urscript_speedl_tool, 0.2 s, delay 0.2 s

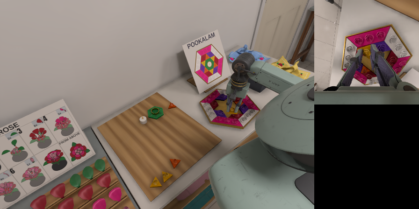R 289 675 645, -1 100 -1, -84 0 54, 20. Base. Camera 761, -8 68 72, 99 12 0

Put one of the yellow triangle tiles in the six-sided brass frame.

speedl(in_tool([-0.086, -0.021, 0.049, 0.01, 0.03, 0.13]), a=5)
rq_move(255)
set_base([0.000, 0.000, 0.00])
